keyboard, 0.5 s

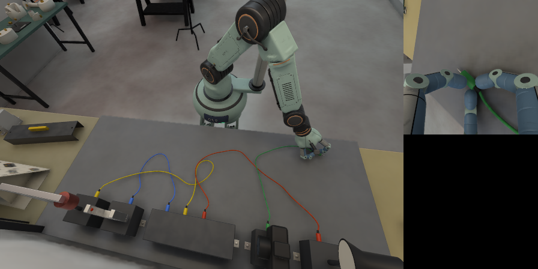R 430 744 355, 56 79 -26, -71 62 33, 15, tips 0 -15 133, 14 8 132, -13 7 133. Base. Camera 753, -8 84 54, 100 9 0

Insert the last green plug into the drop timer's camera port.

> a1 f6 x15 thumb 0 4 -2 index -4 -3 -3 middle 4 -3 -3
